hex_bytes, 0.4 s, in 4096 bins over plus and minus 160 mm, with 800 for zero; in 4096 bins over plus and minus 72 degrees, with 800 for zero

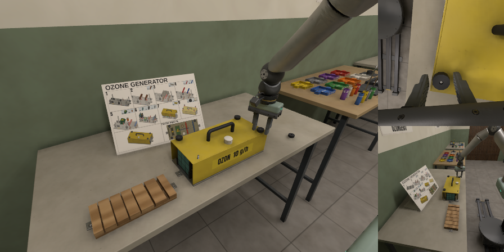R 280 397 647, 0 100 0, -74 0 68, 40. Base. Camera 511, -1 51 86, 100 1 0

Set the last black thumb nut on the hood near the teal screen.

8018037CF800800800A28800800800
